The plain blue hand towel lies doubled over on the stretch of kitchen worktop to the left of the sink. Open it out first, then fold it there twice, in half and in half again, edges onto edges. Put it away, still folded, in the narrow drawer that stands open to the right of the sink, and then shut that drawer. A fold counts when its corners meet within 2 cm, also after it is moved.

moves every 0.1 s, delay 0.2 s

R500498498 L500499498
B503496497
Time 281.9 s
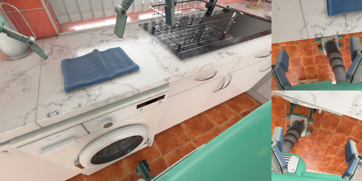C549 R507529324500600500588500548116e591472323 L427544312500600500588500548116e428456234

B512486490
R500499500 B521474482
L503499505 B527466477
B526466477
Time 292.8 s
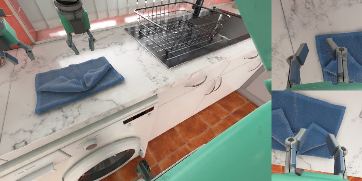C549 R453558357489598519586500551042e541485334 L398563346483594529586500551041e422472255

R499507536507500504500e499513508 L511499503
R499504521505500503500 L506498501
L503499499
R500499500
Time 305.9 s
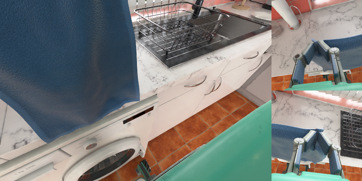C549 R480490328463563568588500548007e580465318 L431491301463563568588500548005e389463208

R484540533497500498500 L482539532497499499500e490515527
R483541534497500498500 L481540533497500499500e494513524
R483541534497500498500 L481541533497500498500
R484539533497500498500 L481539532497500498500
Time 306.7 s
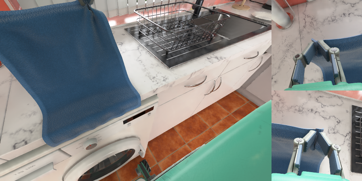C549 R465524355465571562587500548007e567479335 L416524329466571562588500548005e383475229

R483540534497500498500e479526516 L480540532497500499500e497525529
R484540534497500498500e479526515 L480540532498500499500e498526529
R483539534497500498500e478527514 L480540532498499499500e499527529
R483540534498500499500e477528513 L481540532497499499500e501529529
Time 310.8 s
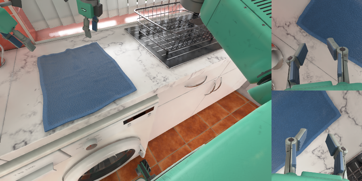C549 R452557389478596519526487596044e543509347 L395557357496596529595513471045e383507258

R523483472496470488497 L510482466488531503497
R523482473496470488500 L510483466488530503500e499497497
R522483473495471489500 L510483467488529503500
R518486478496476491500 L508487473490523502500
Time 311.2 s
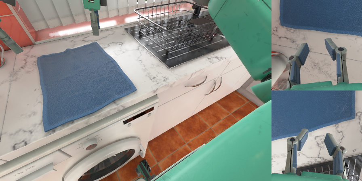C549 R462549377491599505476492597038e548505346 L400549342501599511569508428038e381502253

R513490485497484493500 L505490481493517501500
R507495492499491496500 L503495489496509501500
R503498497500497498497
R501499499500500499497 L501499499499500500500
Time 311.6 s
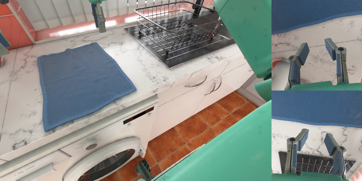C549 R468545371499600500453500588038e549502346 L402545334500600501549501413038e380500252

R500499499500501500497
R500499499500500500500
hold
hold
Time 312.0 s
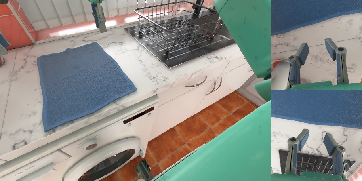C549 R468545370500600500451500587035e549502345 L402545334500600500548500412038e381500252

hold
hold
hold
L501499499
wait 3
R502509500 L503508500
R503520502e501515506 L506520502500499500500
R504532505500499500500e502520508 L509532504
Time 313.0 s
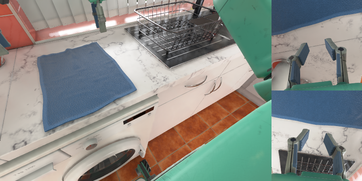C549 R468546371500600500451500587035e549502346 L403546334500600500548500412038e381501252

R504537506e503521508 L510537506500499500500e500520511
R505541506500498500500e503522508 L511540505500499500500e501522512
R505540505e502522507 L510540505501498500500e501522511
R504540504e501522506 L508540504e501521510
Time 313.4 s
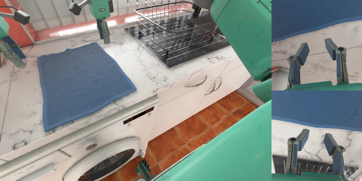C549 R469561373500600500450500587035e551510349 L407562337500600500550499413038e381507255

R503540503 L506540502e501521509
R502535501 L503534500e500519507
R501527499 L501527499
R500516499 L500517499
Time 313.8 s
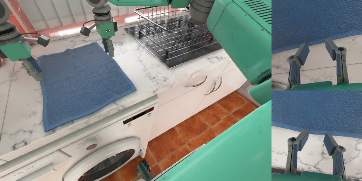C549 R471576375500600500449500586035e552516351 L409576338500600500551500414038e380513257

R500510498 L500510498500500500500
L501503499500500500497
R501501499
L500502499
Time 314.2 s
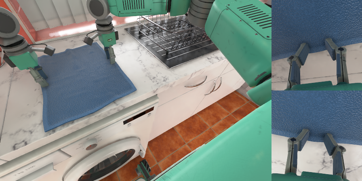C549 R470583375500600500449500586035e552520352 L409583338500600500551500414038e380517259

L500502499500500500508
hold
hold
hold
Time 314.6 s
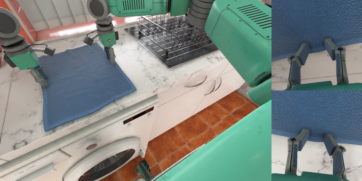C549 R470583375500600500449500586035e552521352 L409583338500600500551500414035e380517259

hold
R500501499500499500490 L500502499500500500490
R500501499500499500490 L500502499500500500490
R501501499500500500490 L500502499499500500490
R501501499500500500490
R500501500500500500490
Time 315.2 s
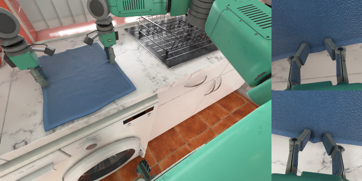C549 R470583375500600500449500586025e552521352 L409583338500600501551501414036e380517259

R500501500500500499490 L500502499500500500490
R500501499500500499492 L500502499500500500490
R501501499500500500493 L500502499500500500490
L500502499500500500490
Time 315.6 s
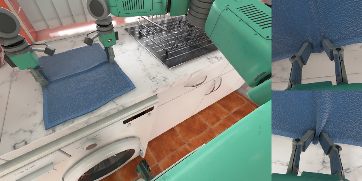C549 R470583375500600500449500586008e552521352 L409583339500600500551500414021e380517259

L501501499500500500492
L500501499500500500494
L500501499500500500495
hold
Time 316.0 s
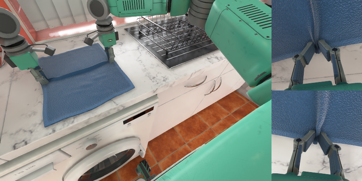C549 R470583375500600500449500586008e552521352 L409583339500600500551500414008e380517259

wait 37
R500494499 L500495498
R500483499 L500484498
R500468501 L500469501e505490501
R501455503 L500454504500501500500e509487504
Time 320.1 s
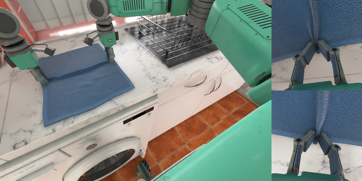C549 R470582375500600500449500586008e552519351 L409582338500600500551500414007e380516258

R500448507500501500500e492482494 L500448508
R500447511e488482493 L499447513
R500449514e485484492 L498449515500501500500
R500449515500501500500e482483491 L498449516
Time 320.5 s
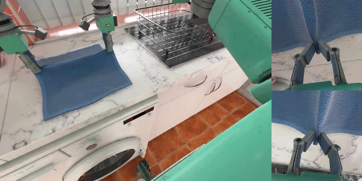C549 R470564377500600500450500586008e551511349 L409564341500600500550500414007e385509260

R500450514e479484489 L499450516
R500449514e475484487 L499449516500501500500
R503452509502501500500e480484488 L502452511501501501500
R507457501504501501500 L506457502503501502500
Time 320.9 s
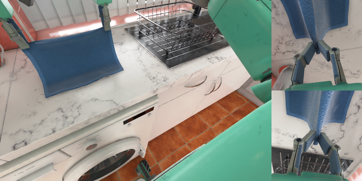C549 R470544384500600499450500587008e544503345 L408544348500600500550500413007e397502266

R512471489505501502500 L510471490505501503500
R515490478506500503500 L513491478507500504500
R515506472507500504500 L514507472507500504500
R516515468508500504500e544504508 L516515467508500504500
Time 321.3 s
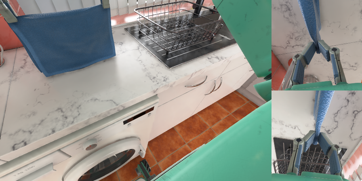C549 R473530383498600504452495587008e550497343 L410529348498600504548505413007e397495262

R519519463508500505500e545506506 L519519463509500504500e466497471
R521525461508500505500e544508504 L520525461509500504500e470500472
R520530463509500505500e538510503 L519531463509500504500e476503478
R517536467508500505500e531513503 L517537466508500505500e481504483
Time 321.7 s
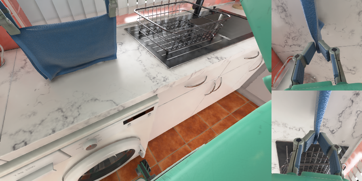C549 R481536370491598516452482586008e570498345 L418536335491598516548519414007e384492249

R515540470507500505500e525514503 L515540470508500504500e485506488
R515541471507500504500e521515503 L515540471508500504500e489506492
R515540471508500504500e517515503 L515540471508500504500e492507496
R515540471508500504500e513515503 L515540471508500504500e495507500
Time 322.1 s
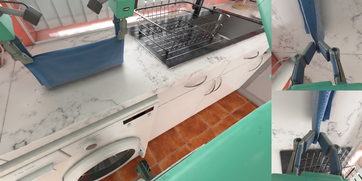C549 R487550359485595527454469583008e580501346 L424550324485595527546531417007e378493244

R515540471508500504500e510515503 L515540471508500504500e498508504
R516539471507500504500e506516504 L515539470508500504500e501509509
R517537469506500504500e502517505 L516538468507500504500e504510513
R515530470504500503500e499514505 L515530471504500503500e506509514
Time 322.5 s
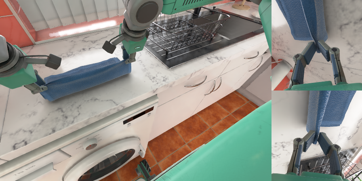C549 R494569346479589539457455578008e586509348 L431569311479590539544544422007e376496244

R513521475e497510503 L513521476502500501500
R508511484e497506502 L508510484
R503503492500500499500 L503503492
L500500497
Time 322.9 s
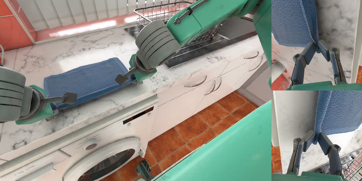C549 R500580336475586544458450576008e586512349 L436580301476587544542550424007e378498248

hold
hold
hold
hold
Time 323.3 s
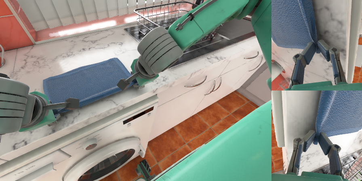C549 R500581334476587544458450576008e585513349 L437581300476587544542550424007e378499249

L499498499
R499499499
hold
L499499498
hold
R500498499500500500522 L499499499500500500523
R499497498 L499498499
R499495498500500500538 L499497499500500500539
R499494498 L499495498
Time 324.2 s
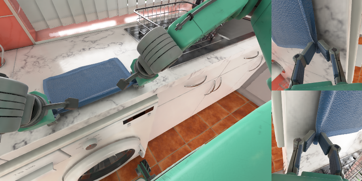C549 R500581335476587544458450576008e585513349 L437581300476587544542550424007e378499248

R500492498 L500493497
R501488496499500499500 L501488495499500499500
R502483495496500498500 L501483495496500498500
R499473500491500495500 L499473500491500496500e494492487
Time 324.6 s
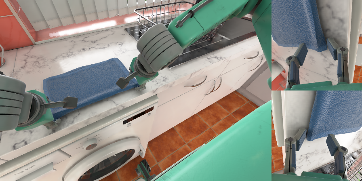C549 R500579334476587543458451576046e585511349 L437579299476587543542549424046e378497247

R495464507486500492500e504486494 L496464507486500493500e492494485
R489458517483500491500e497487496 L490458517483500490500e492497487
R485459524483500491500e488490499 L485460525483500490500e496501496
R484466527485500491500e481493501 L484467527485500491500e500505505
